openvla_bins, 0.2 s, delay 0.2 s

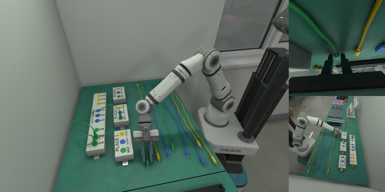R 13 272 659, 7 98 -21, 100 -6 5, 20. Base. Camera 1424, -1 -81 -59

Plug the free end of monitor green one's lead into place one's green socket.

128 128 129 128 128 128 0 128 128 128
